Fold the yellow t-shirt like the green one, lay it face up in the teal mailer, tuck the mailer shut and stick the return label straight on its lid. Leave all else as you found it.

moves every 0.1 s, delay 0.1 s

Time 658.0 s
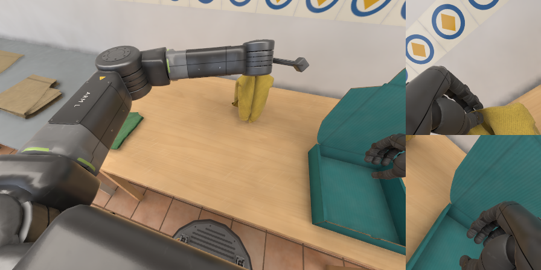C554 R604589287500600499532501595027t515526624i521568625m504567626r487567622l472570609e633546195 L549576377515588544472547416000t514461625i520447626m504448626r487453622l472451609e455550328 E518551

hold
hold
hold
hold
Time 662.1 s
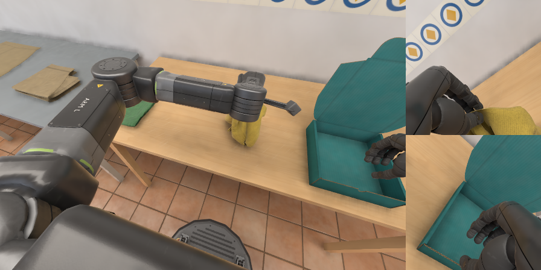C553 R604589288500600500532500595027t515526624i521568625m504567626r487567622l472570609e635546198 L542587354515588545471547417000t514461625i520447626m504449626r487453622l472451609e450556332 E518551

hold
hold
hold
hold
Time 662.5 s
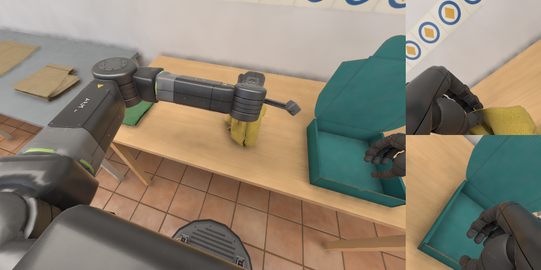C554 R604589287500600499532501595027t515526624i521568625m504567626r487567622l472570609e633546194 L541588353514588544471547416000t514461625i520447626m504449626r487453622l472451609e449556328 E518551

hold
hold
hold
hold
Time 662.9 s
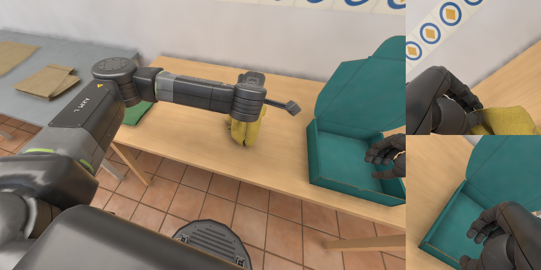C553 R604589287500600500532500595027t515526624i521568625m504567626r487567622l472570609e634546195 L542588354515588545471547417000t514461625i520447626m504449626r487453622l472451609e449556329 E518551

hold
hold
hold
L499494500
L500489502
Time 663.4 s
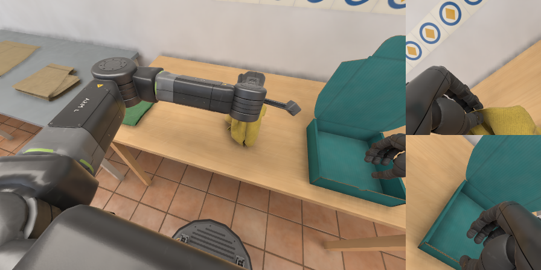C553 R604589287500600499532501595027t515526624i521568625m504567626r487567622l472570609e634546195 L542587354515588545471547416000t514461625i520447626m504449626r487453622l472451609e449556329 E518551

L500485504501500499500
L500485504
L500484505501500499500
L501484506
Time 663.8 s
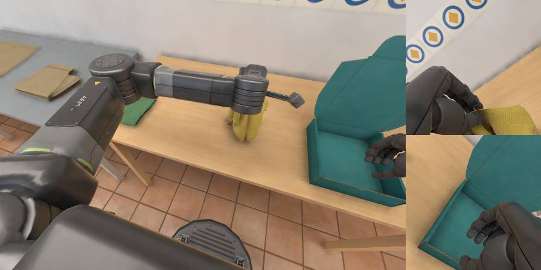C553 R604589287500600499532501595027t515526624i521568625m504567626r487567622l472570609e634546195 L542582356516588545472548417000t514461625i520447626m504449626r487453622l472451609e449553329 E518551

L502485507502500500500
L502487508
L502490509502500499500
L502494510e502495500
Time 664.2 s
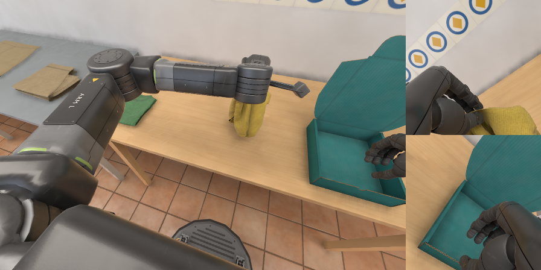C553 R604589287500600499532501595027t515526624i521568625m504567626r487567622l472570609e633546195 L543577359516587547472550418000t514461625i520447626m504449626r487453622l472451609e450551329 E518551

L503496512502500499500
L503496513502500499500
L504496515502500499500
L505496517502500499500
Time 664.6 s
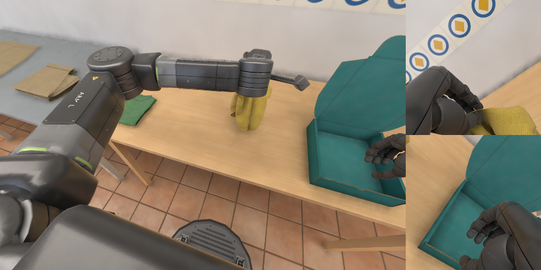C553 R604589287500600499532501595027t515526624i521568625m504567626r487567622l472570609e634546195 L545575365517585549473552419000t514461625i520447626m504449626r487453622l472451609e451550329 E518551

L505497519502500499500
L505497520502500499500
L506497521502500499500e507497500
L506497522503500499500
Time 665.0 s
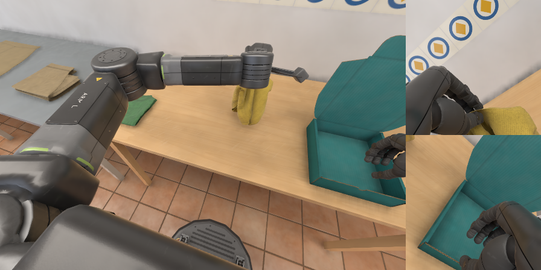C554 R604589287500600499532501595027t515526624i521568625m504567626r487567622l472570609e634546195 L548575374517584551473554420000t514461625i520447626m504449626r487453622l472451609e453550329 E518551

L506497523
L506498523502500499500
L506498522502500499500
L506498521503500499500
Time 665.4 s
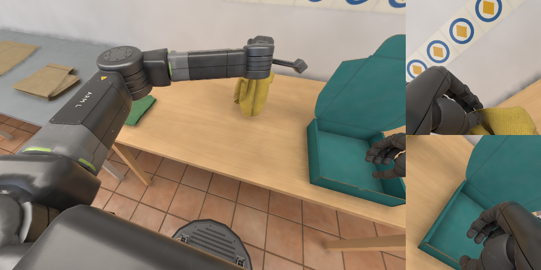C554 R604588287500600499532500595027t515526624i521568625m504567626r487567622l472570609e633546194 L552574383518583554473556422000t514461625i520447626m504449626r487453622l472451609e457550328 E518551

L506498521e511499498
L506498520502500499500e512498498
L506498519502500499500
L505500519502500499500
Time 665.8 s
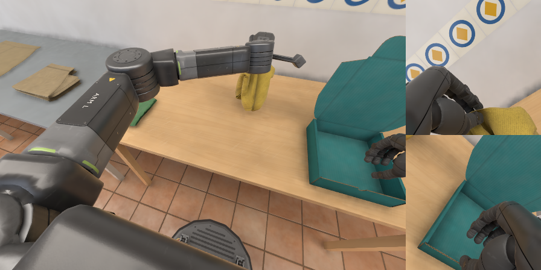C553 R604589287500600499532501595027t515526624i521568625m504567626r487567622l472570609e633546195 L555574392519581556474559423000t514461625i520446626m504449626r487453622l472451609e461551328 E518551

L505500519502500499500
L504500518502500499500
L504500517502500499500
L504500516502500499500
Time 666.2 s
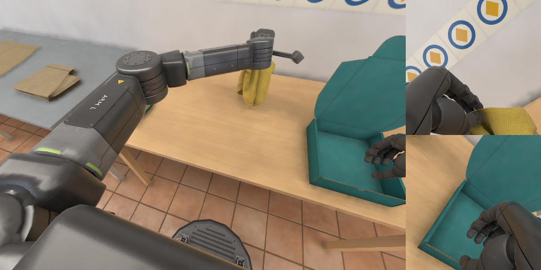C554 R604589287500600499532501595027t515526624i521568625m504567626r487567622l472570609e633546195 L557575401519579558475561425000t514461625i520446626m504449626r487453622l472451609e466552326 E518551

L505500515502500499500
L504500515502500499500
L504500514
L503500513502500499500
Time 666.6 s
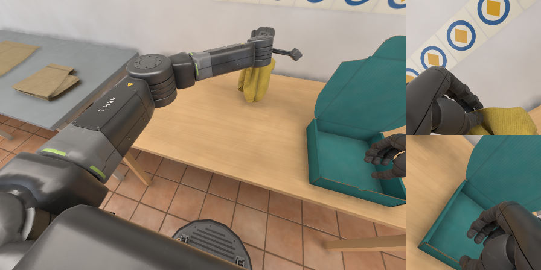C554 R604589287500600499532501595027t515526624i521568625m504567626r487567622l472570609e633546195 L560576407520578559475562426000t514461625i520446626m504449626r487453622l472451609e472553325 E518551

L503500512
L502501511
L502500511501500500500
L502500509
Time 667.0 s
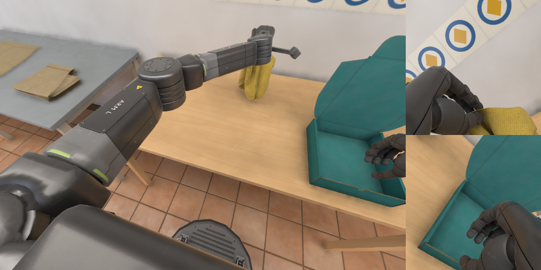C554 R604589287500600499532501595027t515526624i521568625m504567626r487567622l472570609e633546194 L561576412521577560475564427000t514461625i520446626m504449626r487453622l472451609e478554323 E518551

hold
L499499501
hold
hold
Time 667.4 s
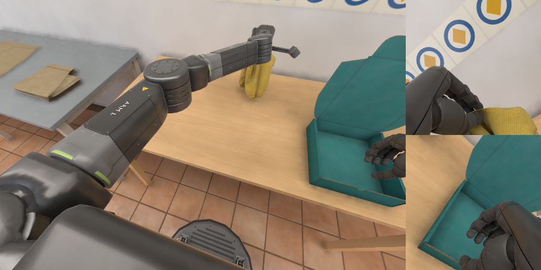C554 R603589287500600499532501595027t515526624i521568625m504567626r487567622l472570609e633546195 L562577414520577560475564427000t514461625i520446626m504449626r487453622l472451609e480554322 E518551

hold
hold
hold
hold
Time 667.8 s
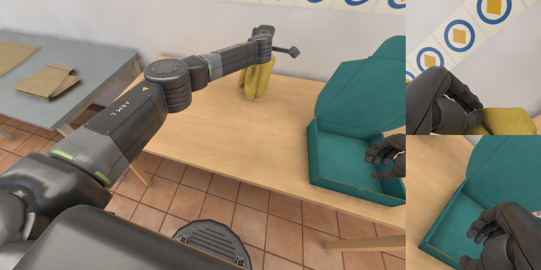C554 R603589287500600499532501595027t515526624i521568625m504567626r487567622l472570609e633546195 L562577414520577560475564427000t514461625i520446626m504449626r487453622l472451609e480554322 E518551

hold
hold
L498500497
L497501496
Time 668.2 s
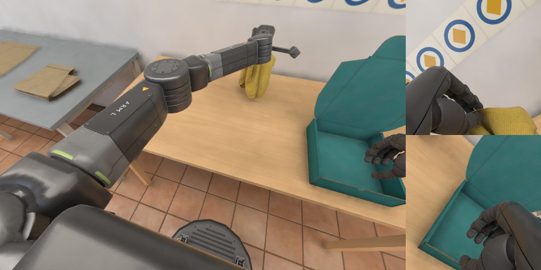C554 R603589287500600499532501595027t515526624i521568625m504567626r487567622l472570609e633546195 L562577414521577560475564427000t514461625i520446626m504449626r487453622l472451609e480554322 E518551

L497502495e495499502
L496502495
L497502494
L497502494
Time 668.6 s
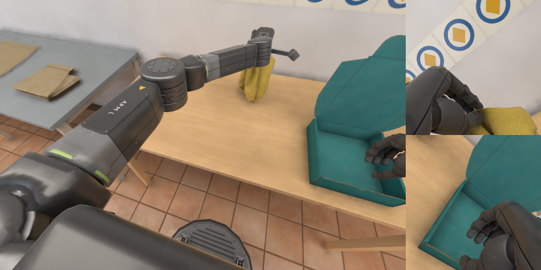C554 R603589287500600499532501595027t515526624i521568625m504567626r487567622l472570609e633546194 L561578412520577561475564427000t514461625i520446626m504449626r487453622l472451609e477554323 E518551

L497502494
L497502493501500499500
L496503493
L496504493
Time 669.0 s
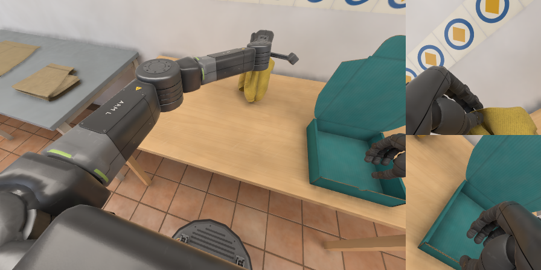C554 R604589287500600499532501595027t515526624i521568625m504567626r487567622l472570609e633546194 L560580409521576561476565428000t514461625i520446626m504449626r487453622l472451609e474555324 E518551

L496503493
L497503491
L496502491
L496502492
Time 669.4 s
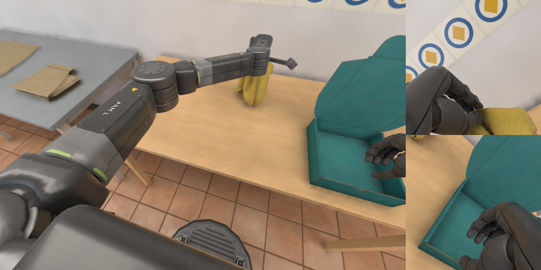C554 R604589287500600499532501595027t515526624i521568625m504567626r487567622l472570609e633546194 L559582406521576561476565428000t514461625i520446626m504449626r487453622l472451609e471557325 E518551

L496503492
L496503491
L495503491
L496502490e494499502
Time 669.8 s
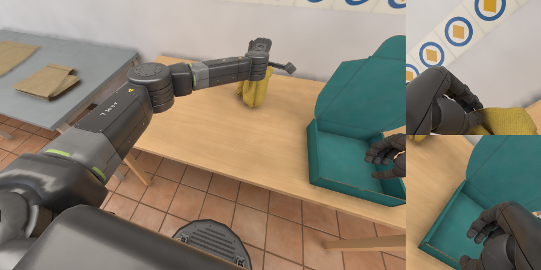C554 R604589287500600499532501595027t515526624i521568625m504567626r487567622l472570609e633546194 L558583403521576561476565428000t514461625i520446626m504449626r487453622l472451609e468558326 E518551

L496502490
L495501490
L495502490
L496502490
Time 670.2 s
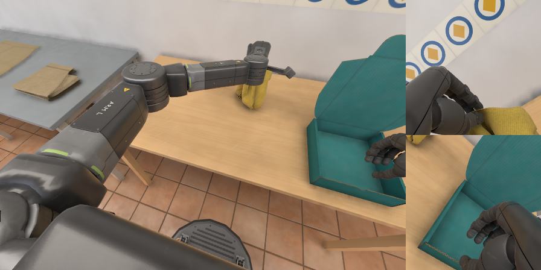C554 R604589287500600499532501595027t515526624i521568625m504567626r487567622l472570609e633546194 L557584399521576561476565428000t514461625i520446626m504449626r487453622l472451609e465558326 E518551

L496502490
L495501490
L495501490
L496502490
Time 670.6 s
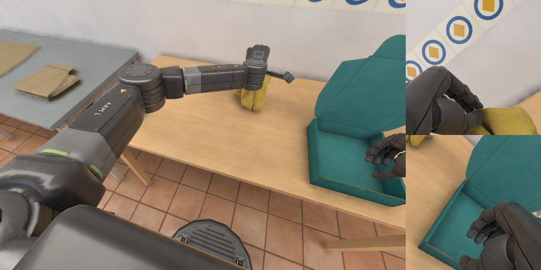C554 R604589287500600499532501595027t515526624i521568625m504567626r487567622l472570609e633546194 L555585395521576561476565428000t514461625i520446626m504449626r487453622l472451609e462559327 E518551

L496502490
L496502490
L495502490
L495502491499500500500
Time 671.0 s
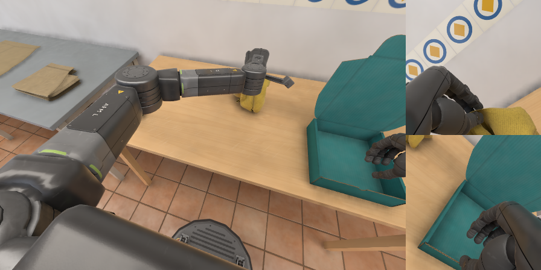C554 R604589287500600499532501595027t515526624i521568625m504567626r487567622l472570609e633546194 L554587391521576561476565428000t514461625i520446626m504449626r487453622l472451609e460560327 E518551

L496501491e496498500
L496501491e499497501
L496501491
L496502491499500501500
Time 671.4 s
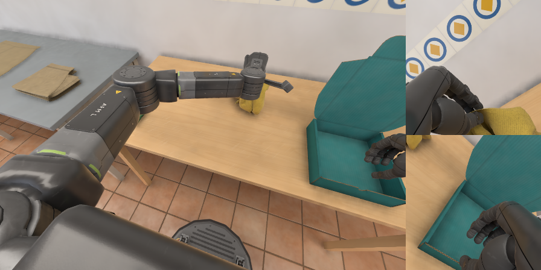C554 R604589287500600499532501595027t515526624i521568625m504567626r487567622l472570609e633546195 L553588388521577561476564427000t514461625i520446626m504449626r487453622l472451609e458560327 E518551

L497501492
L497501492499500500500
L496501492
L496501492
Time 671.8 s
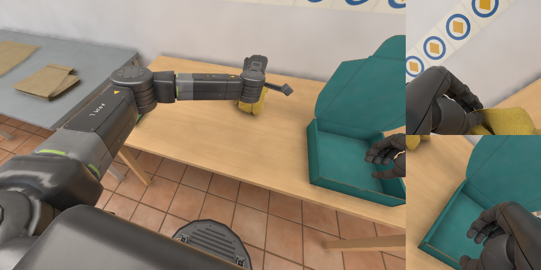C554 R604589287500600499532501595027t515526624i521568625m504567626r487567622l472570609e633546195 L552589384520578560475563426000t514461625i520446626m504449626r487453622l472451609e457561327 E518551

L496501493
L497501494499500500500
L497500494
L498500494
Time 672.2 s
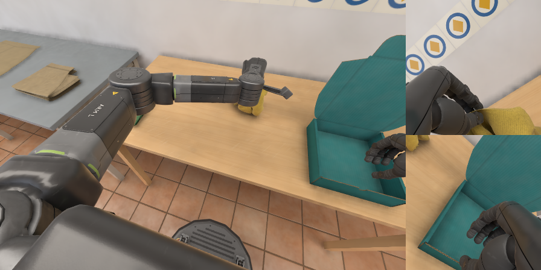C554 R604589287500600499532501595027t515526624i521568625m504567626r487567622l472570609e633546195 L551590382520578559475562426000t514461625i520446626m504449626r487453622l472451609e455561327 E518551

L498501494
L497500495
hold
hold
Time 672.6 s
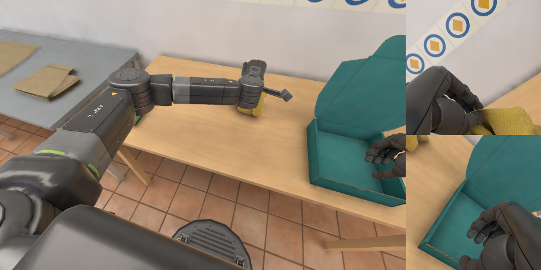C554 R604589287500600499532501595027t515526624i521568625m504567626r487567622l472570609e633546195 L550591380520578559475562426000t514461625i520446626m504449626r487453622l472451609e455562327 E518551

L499499499
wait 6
L498500497
L497502495499500501500
L497503493
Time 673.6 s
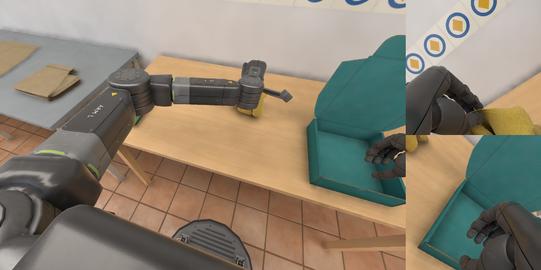C554 R604589287500600499532501595027t515526624i521568625m504567626r487567622l472570609e633546195 L550591379520578559475562426000t514461625i520446626m504449626r487453622l472451609e455562327 E518551

L496503493
L496503492499500500500
L496503492
L496504492499500500500e499499500
